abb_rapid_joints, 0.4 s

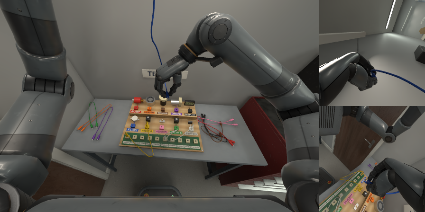R joints 62 55 -31 122 111 -84 -19, 436 -29 369, -2 1 -100, -15 99 1, 7, tips 17 33 123, 24 58 124, 6 56 124, -14 43 56. L joints 79 35 -5 108 71 -63 -7, 526 -6 762, 64 -62 -46, 5 63 -78, 2, tips 17 -35 123, 24 -57 125, 6 -49 122, -14 -43 56. Torso joints 751. Base. Head 0 49. Camera 129 0 643, 66 0 -75, 0 -100 0
T_ROB_R: MoveAbsJ [62.0,55.2,-31.1,121.8,110.8,-83.9,-19.4], vmax, fine, tool0;
T_ROB_R: g_MoveTo 7.0;
T_ROB_R: Set_thumb [16.8,33.3,123.0];
T_ROB_R: Set_index [24.5,57.8,124.0];
T_ROB_R: Set_middle [5.6,55.8,123.9];
T_ROB_R: Set_ring [-13.6,43.3,56.2];
T_ROB_L: MoveAbsJ [78.6,34.7,-5.1,107.8,71.0,-63.1,-7.5], vmax, fine, tool0;
T_ROB_L: g_MoveTo 1.8;
T_ROB_L: Set_thumb [16.9,-34.5,122.8];
T_ROB_L: Set_index [24.4,-57.0,125.0];
T_ROB_L: Set_middle [5.6,-48.7,122.3];
T_ROB_L: Set_ring [-13.5,-42.6,56.5];
Set_torso [750.6];
Set_base [0.0,0.0,0.0];
Set_head [0.0,48.6];

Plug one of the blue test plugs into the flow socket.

T_ROB_R: MoveAbsJ [62.1,53.6,-32.7,121.1,109.3,-83.8,-21.7], vmax, fine, tool0;
T_ROB_R: g_MoveTo 0.0;
T_ROB_R: Set_thumb [18.2,46.4,118.9];
T_ROB_R: Set_index [24.5,51.0,121.4];
T_ROB_R: Set_middle [5.6,49.2,120.6];
T_ROB_R: Set_ring [-13.5,43.3,56.1];
T_ROB_L: MoveAbsJ [79.7,33.9,-5.7,107.1,69.8,-61.6,-7.9], vmax, fine, tool0;
T_ROB_L: g_MoveTo 0.0;
T_ROB_L: Set_thumb [20.0,-47.9,118.2];
T_ROB_L: Set_index [23.4,-44.9,120.2];
T_ROB_L: Set_middle [5.6,-48.7,122.2];
T_ROB_L: Set_ring [-13.4,-42.7,56.4];
